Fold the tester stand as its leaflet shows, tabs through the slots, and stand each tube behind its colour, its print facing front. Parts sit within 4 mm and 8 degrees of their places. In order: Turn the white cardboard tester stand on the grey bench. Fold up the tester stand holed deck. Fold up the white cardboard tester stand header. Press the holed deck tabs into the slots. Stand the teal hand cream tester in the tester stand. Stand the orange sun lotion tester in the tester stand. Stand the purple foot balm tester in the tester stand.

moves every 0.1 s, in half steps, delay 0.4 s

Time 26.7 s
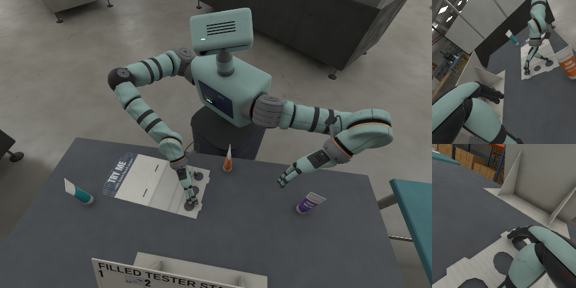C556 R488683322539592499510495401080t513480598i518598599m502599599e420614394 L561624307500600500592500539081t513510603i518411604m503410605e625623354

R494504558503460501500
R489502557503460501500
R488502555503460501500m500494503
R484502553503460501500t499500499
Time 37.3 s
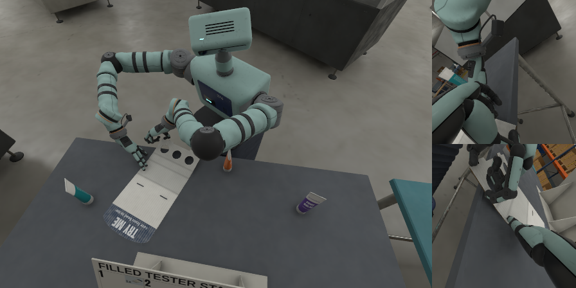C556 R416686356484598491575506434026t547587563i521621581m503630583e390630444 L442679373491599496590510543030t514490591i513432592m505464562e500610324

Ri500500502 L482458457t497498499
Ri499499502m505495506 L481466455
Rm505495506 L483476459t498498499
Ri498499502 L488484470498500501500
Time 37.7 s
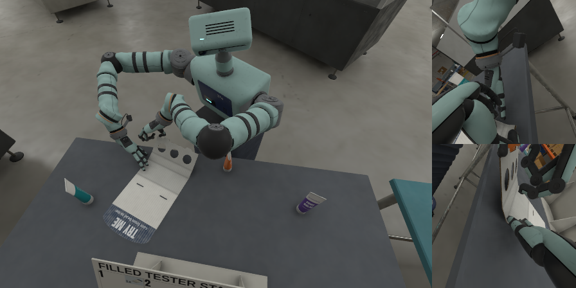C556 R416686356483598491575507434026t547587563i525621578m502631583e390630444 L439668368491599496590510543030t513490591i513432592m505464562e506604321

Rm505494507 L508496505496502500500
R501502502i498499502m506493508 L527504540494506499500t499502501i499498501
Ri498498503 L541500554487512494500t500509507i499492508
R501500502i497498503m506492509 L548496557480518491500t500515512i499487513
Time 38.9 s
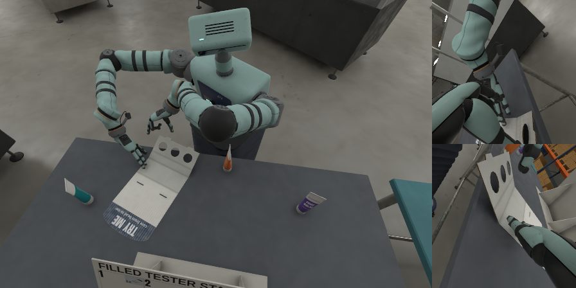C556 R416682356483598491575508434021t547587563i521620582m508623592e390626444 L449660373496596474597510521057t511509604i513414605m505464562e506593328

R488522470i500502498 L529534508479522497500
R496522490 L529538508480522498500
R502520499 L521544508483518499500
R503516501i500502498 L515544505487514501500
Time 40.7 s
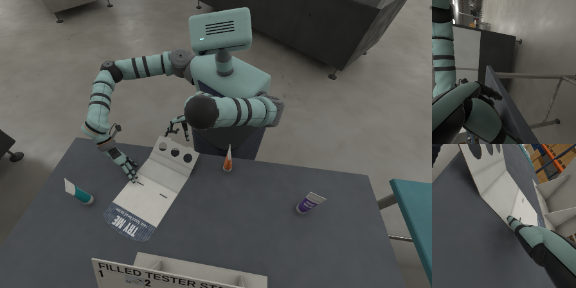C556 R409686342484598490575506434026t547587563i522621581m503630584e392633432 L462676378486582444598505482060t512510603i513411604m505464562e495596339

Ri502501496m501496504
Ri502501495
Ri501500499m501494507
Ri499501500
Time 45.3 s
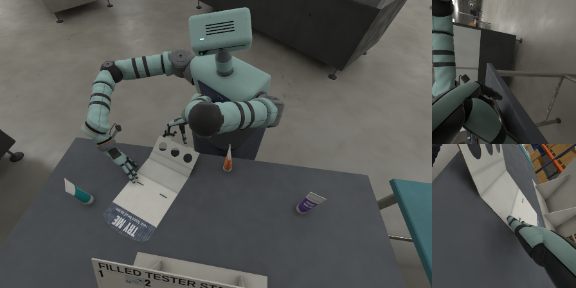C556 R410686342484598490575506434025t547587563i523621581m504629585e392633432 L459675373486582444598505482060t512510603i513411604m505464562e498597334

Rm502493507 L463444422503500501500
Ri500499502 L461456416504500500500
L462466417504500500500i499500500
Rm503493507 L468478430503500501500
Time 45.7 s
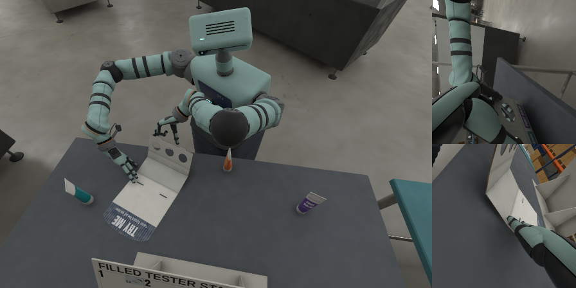C556 R410686342484598490575506434024t547587563i522620581m503628585e392633432 L454660361486583445598505483060t512510603i514411604m505464562e513592323

Ri499497503 L482490460
Ri499496504 L506502510498500501500
Ri500497503 L527512554
Ri500499501m502494508 L537522578496500500500
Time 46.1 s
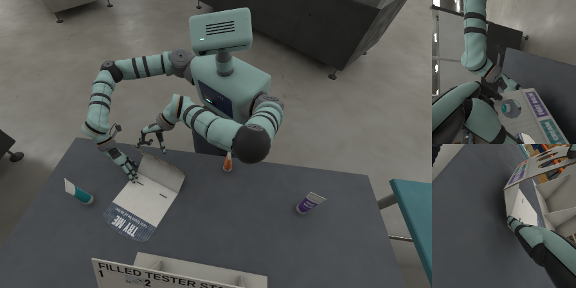C556 R410686342484598490575506434024t547587563i522621582m503628585e392633432 L445651343487584448598505482060t512510603i513411604m505464562e526594314

Ri500500499m502494508 L541532583496498500500
L537544578496498500500
R501500502m503492508 L533558571
R503486498i500499501m503494506 L531568563497500499500
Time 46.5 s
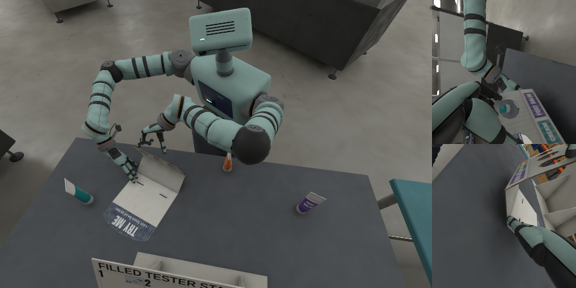C556 R410686342484598490575506434024t547587563i522620582m504628586e392633432 L448653348486584448598506482060t512510603i513411604m505464562e526595313

R507470507i500501500m503490509 L529568553
R516454533m502497503 L524558542
R524452556m499503497 L518542532500500500500
R533466571m498506494e492468555 L511520517
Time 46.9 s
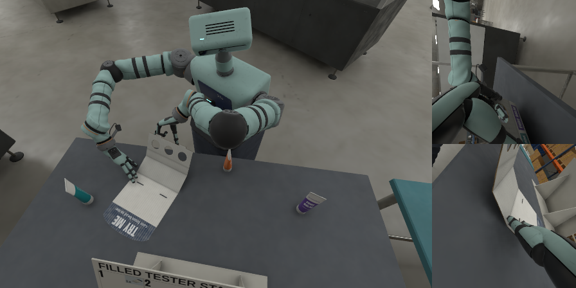C556 R410685342484598490575506434024t547587563i522620582m504628588e392633432 L455664364486582445598506483060t512510603i513411604m505464562e513593323

R533484564m497505495e495476548
R519506533m498504495
R507522507
R503534501
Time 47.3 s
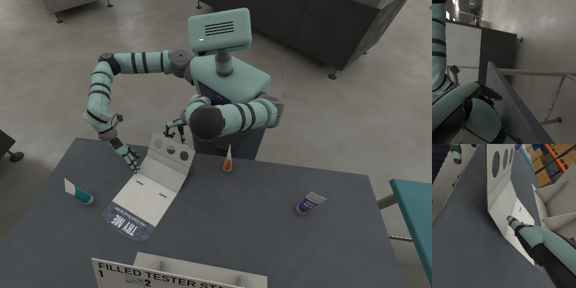C556 R413677350482598491575508434022t547587563i522621581m506624591e391627438 L459676372486582444598505483060t512510603i513411604m505464562e499597332

R504538502
R505534504
R505524504
R503510501i500498502
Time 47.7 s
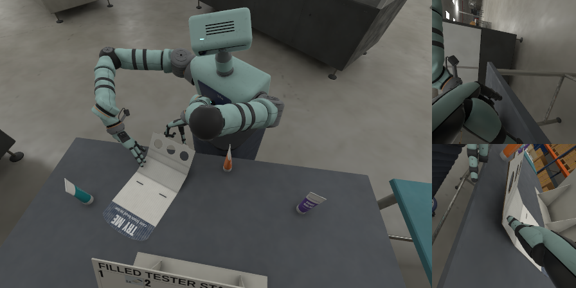C556 R416680357482598492575508434025t547587563i522621581m503628586e390625444 L459676372486582444598505483060t512510603i513411604m505464562e499598332

Ri501498502
Ri501498502m502499502
Ri502499501
R503502501m502498503 L500488496
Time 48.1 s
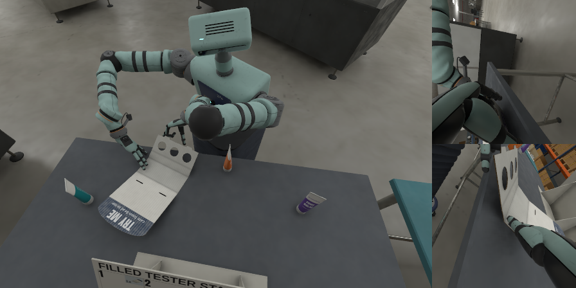C556 R416686357483598491575507434026t547587563i521622580m502630583e390629444 L459676372486582444598505483060t512510603i513411604m505464562e499598332

Ri502498502 L492462484
Rm502498503 L482442468503502501500
R504502500i501497503m502497503 L475438449504502500500
Rm503497503 L470444434507500500500
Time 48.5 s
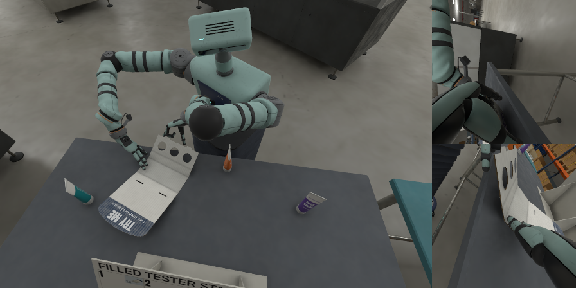C556 R416686357483598491575507434027t547587563i522622580m503631583e390629445 L459676372486582444598505483060t512510603i513411604m505464562e499598332

Rm503497503 L466458424512500500500
Ri502497503m503496505 L463478419518502498500
L462498417524502497500
Rm503495506 L466512424530502495500
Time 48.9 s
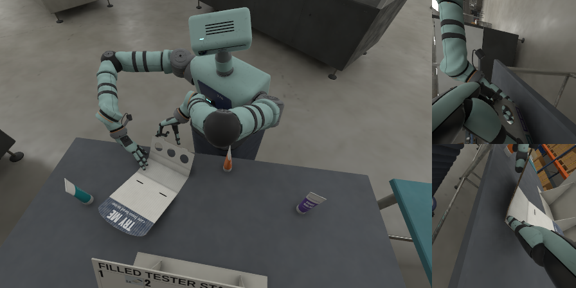C556 R416686357483598491575506434026t547587563i522622580m503631583e390629445 L455666366486583446598505482060t512510603i513411604m505464562e509594324

L473522439532502494500
Ri501498503 L482526457532502494500
L489522471528500496500
Ri501497504 L495516484521500499500i499499500
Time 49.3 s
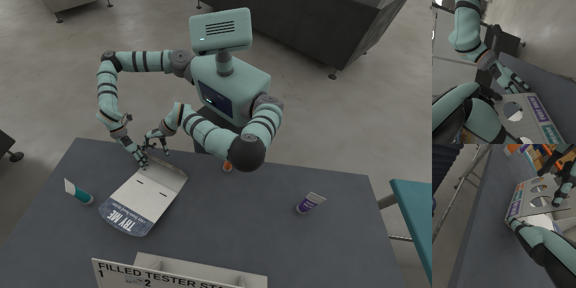C556 R417686357484598491575506434026t547587563i523621580m503630584e390629445 L446662347488591460598505482060t512510603i513411604m505464562e524601311

Rm502494506 L498508494
L502502499
Rm502493507
hold
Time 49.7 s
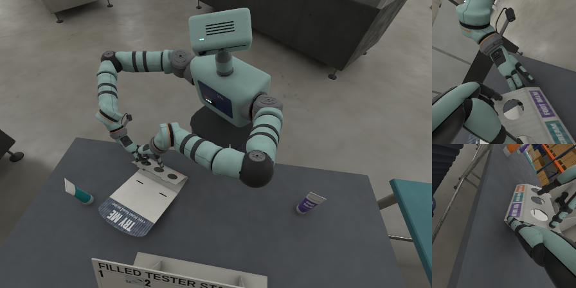C556 R416686357484598491575506434026t547587563i522621581m504630584e390629445 L442667339491598482598505481060t512510603i513411604m505464562e530610305

Ri502497503 L502500499503502501500
Rm502493507 L500500493506506506500
Rm502493508 L499504487512510511500
Ri502497502 L499512484517514515500i500498499
L498518482521514518500
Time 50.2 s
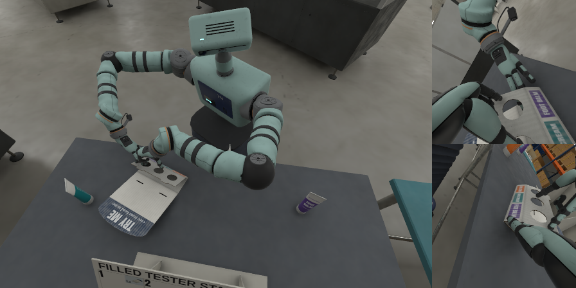C556 R416686357484598491575506434025t547587563i522621581m504630584e390629445 L442668338491598484598506481060t512510603i513411604m505464562e531611304

Rm502492509 L497522483524508520500i499497499
L497526488523500521500
Ri502496504 L499528491514490522500
Ri502496504m502492509 L502526496508486521500i498498499
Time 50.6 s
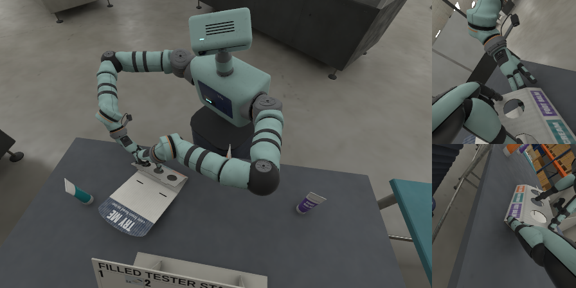C556 R416686357484598491575506434026t547587563i522621581m504630584e390630445 L441669337483598493596515475060t512510603i514412604m505464562e536617302

L502522499506486520500
R500498504 L502514499502488515500
R499486506i502496505 L502508499i498502501
R488480507i502496504m502492508 Li497503501
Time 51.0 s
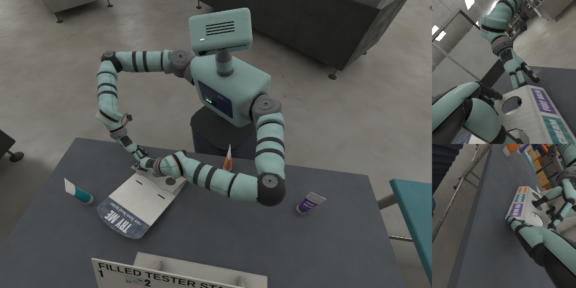C556 R417686357484598490575506434026t547587563i522621580m504631584e390630445 L440674334467594507591533477061t512510603i514409603m505464562e543629299

R471484514m502492507 L500508500501498502500t502500500i498504501
R453488515i499502498m501496503 Li499505502
R442490506500502500500i498504497m500500499
R439492486499502498500i498504497m498506494 Lt502501500
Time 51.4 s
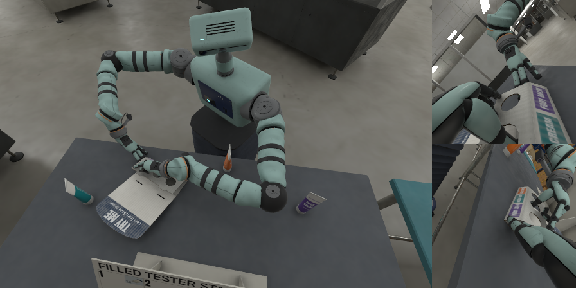C556 R416686357483598491575506434024t547587563i523619582m503630585e390629445 L440676334457590507589543484062t511510603i514407602m505464562e547639299

R442496454498504494500i499502498m498507494 Lt503501500i501504501
R450502428497504492500i500501498
R461508416496504493500i500500499m499503497e514524418 L500508500i501503501
R477510418496504493500i500499500 Li501502501
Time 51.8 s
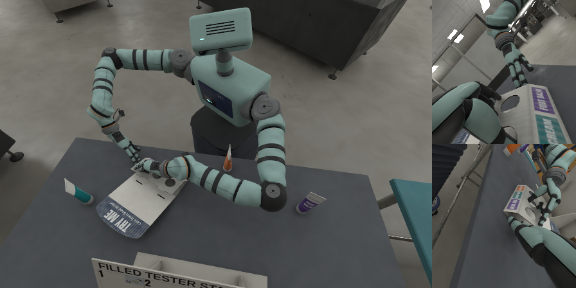C556 R407683360483598492575507434020t547587563i523619583m506621593e390628449 L440676334458590506589543485061t512510603i511410603m505464562e547639299

R490510431m500502498 Lt503500500
R497510450i500499500m500501498
R500504474i500503496m500502498
Li501501501
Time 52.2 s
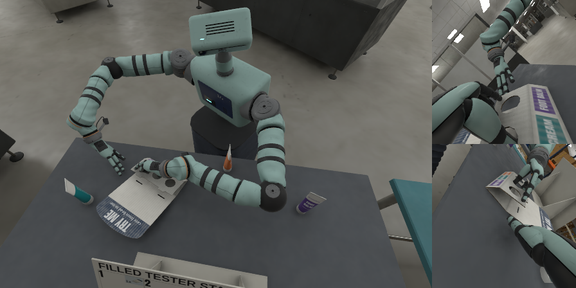C556 R396684346489599490573502432024t547587563i522619583m504629586e391633436 L440676334458591506589542485060t512511603i512412604m505464562e547639299

Rm500499500
Rm500499501
Li500501500
hold
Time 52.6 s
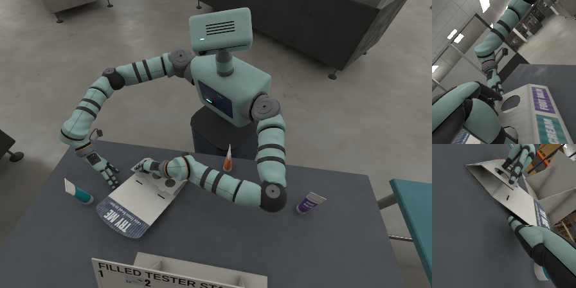C556 R394686335490599490573500432023t547587563i522616586m503629585e395636424 L440676334458591506589542485060t513510603i513412604m505464562e547638299

Lt503501500
Li500499500
Li500498499
Li500497499
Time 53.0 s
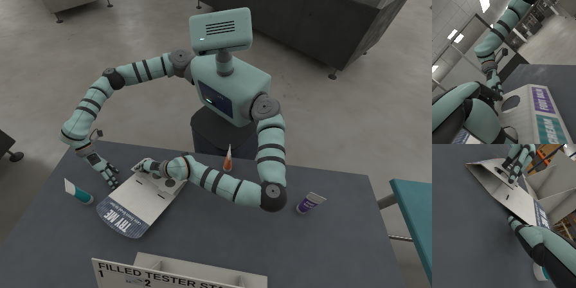C556 R394686335490599489573500431023t547587563i522618585m503629586e395636424 L440676334458590506589543485060t512511603i513412604m505464562e547638299

Lt504501499
R506498501500504500500 L498508501501498502500i500497499
R517500501500510500500 L498510501502498499500
R528500496500512500500 L498510501501498497500i500498499
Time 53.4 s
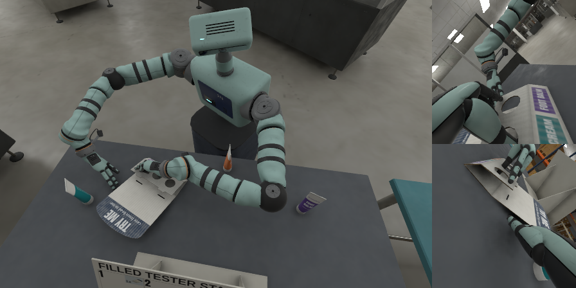C556 R394686335490599489573500431024t547587563i522618585m503629586e395636424 L440676334458590506589543485059t512510603i513413605m505464562e547638299

R535498488 L497510502500498496500
R533496484 L497510502500498496500t502501500
R521496489 L498508501501496497500t505501499
R510492496 L499508503501496497500t501500499
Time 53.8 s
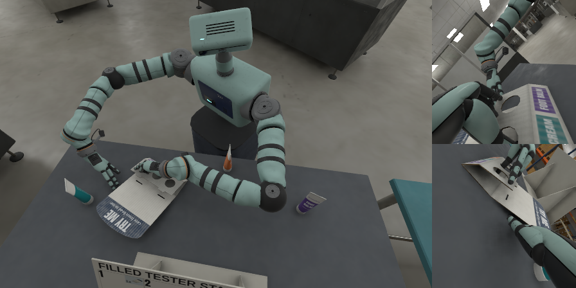C556 R395686335489599490570500429024t547587563i522618585m503629586e394636425 L440677334459591506590541485061t512510603i513411604m505464562e546638299

R507482503 L499508503500498496500t505501499i500497499
R507472507 L499508503501498497500
R506468510m501501499 Lt500500499i500497499
R507468512m501501498 Lt504499500i500498499
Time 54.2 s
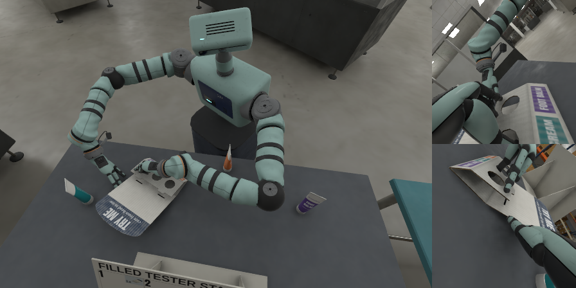C556 R401686332489599490568500427023t547587563i522618585m503628586e395635424 L439677333463593505592537487060t513510603i513412604m505464562e544636299

R507470512i501503496m500500499 L502506503501500502500t503499500
R507474512i501504495e498482508 Lt504498501
R506480510i501504494 L499506503t504497501i500499500e496502500
R507486507i501505493 Lt503496501e496502500
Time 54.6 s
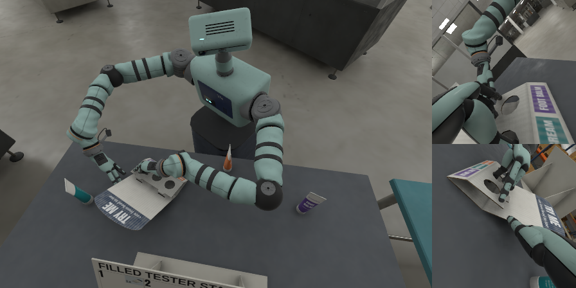C556 R403682333489599490568500427023t547587563i522618585m503629586e394632425 L439678333466594504593534487061t512510602i513410603m505464562e543635299

R505492504i501505493 Lt504496501
Ri501505492
Ri502505492 Lt501496501i500501500
Ri502505492
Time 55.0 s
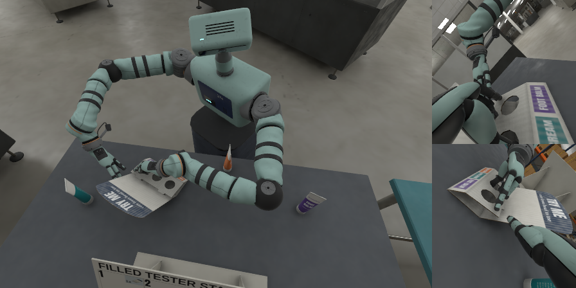C556 R404677335489599490568500427023t547587563i522617585m504629585e394628428 L439678333467594504593534487060t512510602i513410604m505464562e543634299

Ri502504492 Lt503496501
Ri502504491 Li501501501
Lt505496501i501502501
Ri502505491
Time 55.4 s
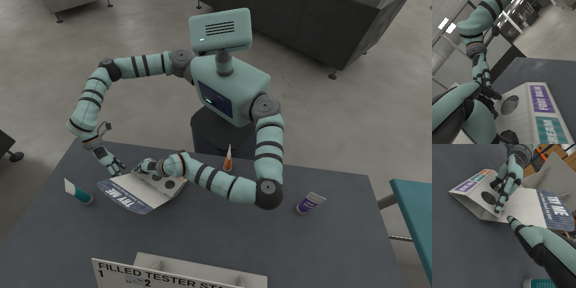C556 R404676336489599490568500427023t547587563i522618584m504629585e393628428 L439678333467594504593534487061t512510602i513409603m505464562e543634299

Ri502507490 Lt503496501i501503501
Ri502505494 Lt501497501i501503501
Lt499497500
Ri502504497 L499506503t502498501i501503501
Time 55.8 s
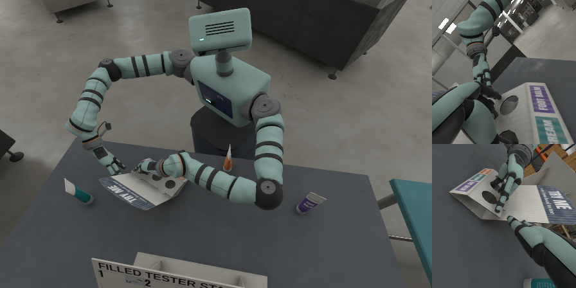C556 R404676336489599490568500427023t547587563i522618582m504629585e393628428 L439678333466594504593534487061t512510601i512409603m505464562e543634299

Li501503501
Ri503503498 Lt501497501
Li501503501
Ri503501499 Lt498497500i501504501
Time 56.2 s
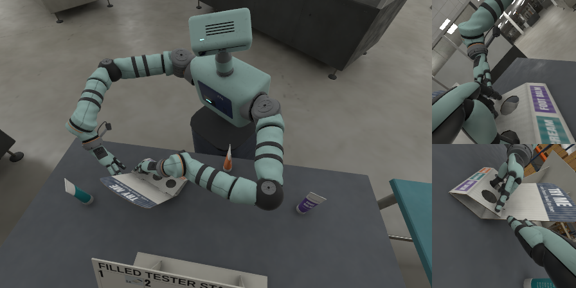C556 R404676336489599491568501426025t547587563i522620578m504629585e393628428 L439678333466594504593535488059t515509602i513410603m505464562e543634299

Lt502497501i501506502
Ri503501499 Li501507502
Ri503500500 Lt501497501i501508502
Lt500497501i501510503
Ri503501499 Lt498497501i501510503
Ri503501499 Lt502497501i501512503
Ri503501500 Lt501497501i500512503
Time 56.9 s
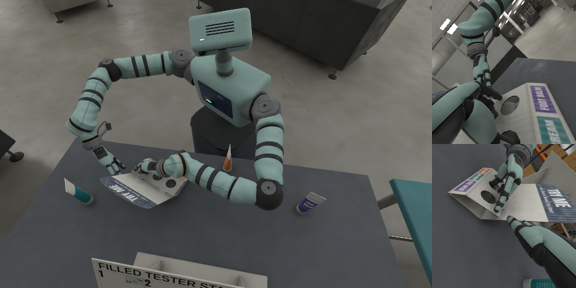C556 R404676336489599491568500426026t547587563i522622578m504629585e393628428 L439678333465594504593535488059t515509602i513411603m505464562e543634299

Ri503499501 Li500513503
hold
Lt499496501
Lt497496501
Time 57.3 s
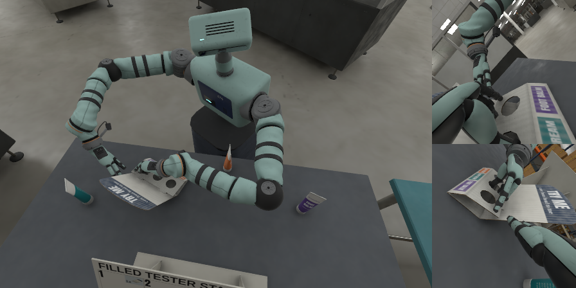C556 R404676336489599491568500426025t547587563i523622580m504629585e393628428 L439678333465594504593535488058t516510602i514414604m505464562e543635299

Lt501496501
Ri502502498
Lt501497501
Ri502502498 Lt500497500
Lt498497500i500509501
Ri502500499 Lt502497501i500508501
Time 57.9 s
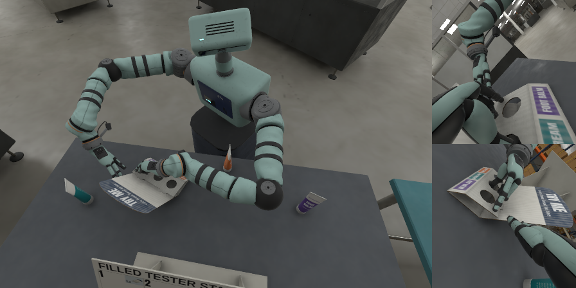C556 R404676336489599491568500426024t547587563i523620582m504629585e393628428 L439678334465594504593535488057t515510602i513417605m505464562e543634299

Ri501499500 Lt501497501
Ri501500499 Lt501497501
Ri502503496
Lt500497501i500508502
Lt498497501
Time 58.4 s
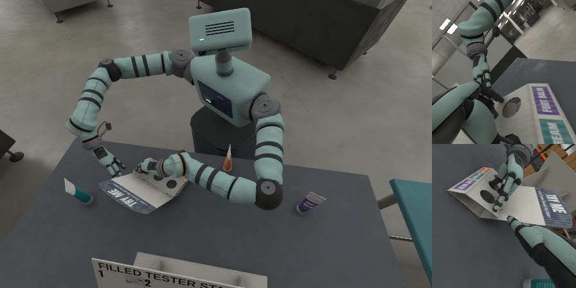C556 R404676336489599490568500427025t547587563i523620582m504629585e393628428 L439678334466594504593535487056t515509601i513417605m505464562e543634299

Ri502504496 Lt502498501
Lt501498500i500509501
Ri502503496 Lt500498500i500508501
Ri502503496 Lt500498500i500507501
hold
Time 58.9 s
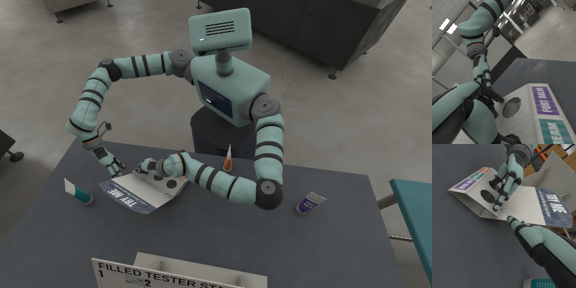C556 R404676336489599490568500427024t547587563i523619582m504629585e393628428 L439678334466594504593534487056t515509602i513417606m505464562e543634299

Ri501502497 Lt498498500
Lt502498500
hold
Ri502503496 Lt501498501i501507501
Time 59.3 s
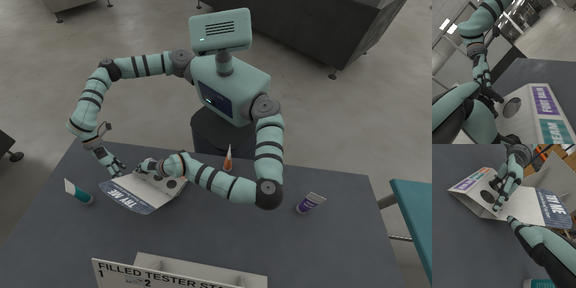C556 R404676336489599490568500427025t547587563i523621581m504629585e393628428 L439678334466594504593534487055t515508602i513418606m505464562e543634299

Ri502502496 Lt500498501
Lt498498501
Lt499498501
Ri502502497
Ri502503496 Lt501498500
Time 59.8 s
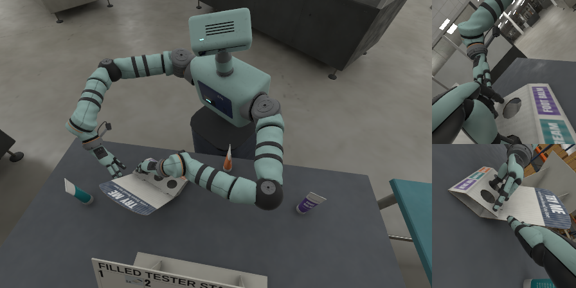C556 R404676336489599490568500427025t547587563i522621581m504629585e393628428 L439678334466594504593535487054t516508602i513419606m505464562e543634299

R504494500 Lt502498500
R509494499 Lt501498500
R513492501499496498500i502504496
R513486506 L502506503502504503500t501498501
R513484509 L503506505500508504500t502498501
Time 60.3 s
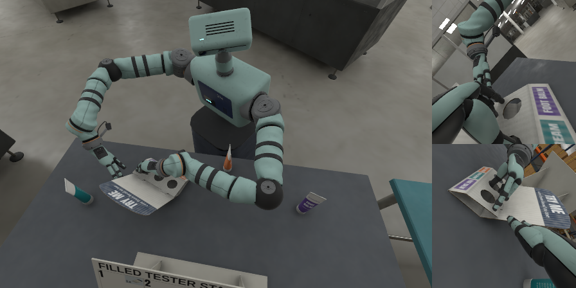C556 R404676336489599490568500427024t547587563i522619582m504629585e393628428 L439678334466594504593534488054t516508603i513420606m505464562e543634299

R511482510498498501500i505504496 L503506505499508506500t500499500
R512482511i505504495 L503506508497508507500t501499500
R510484512i506505494 L504508510485504507500
R510484512i506506493 L504508510473500510500t500499500i501505501
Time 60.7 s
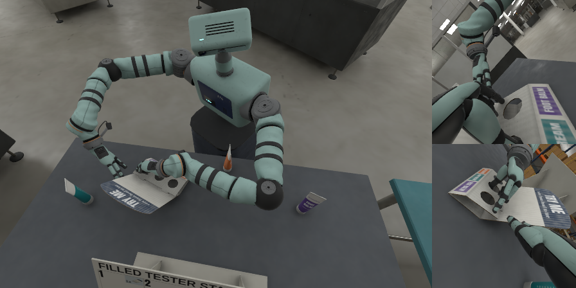C556 R405675336490599490569500427024t547587563i520619583m504629585e393628428 L439677334465594505593535487053t517507603i513420606m505464562e543634299

R510484512 L502508511469498510500
R512486511 L502510511470496512500t498500500
R510486512i506506491 L501512509470498512500
R511486514i506506492 L500512507470498512500t499500500
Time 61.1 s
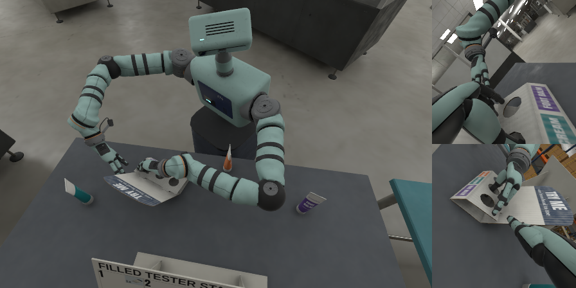C556 R407673338489599490569501427023t547587563i521618584m504629585e393626431 L440677335461592502590539480052t519507603i513421606m505464562e545636299

R513486513 L502512506478502509500t500499500
R513488513 L500512504487506506500
R513488513i506507490 L501512502495510503500
R513490513i506506491 L500512500498512501500i503504501
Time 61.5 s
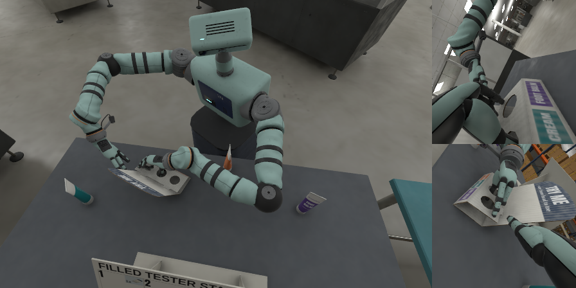C556 R408671341489599490569501427024t547587563i522620582m504629585e392625433 L440676336453586480587541472051t518506603i512421606m505464562e544642299

R510492508 L497512499498508497500
R507494503i506506491 L494514499498502494500
Ri506505492 L494512499498500494500
R504496500 L496512498498500494500i501500500
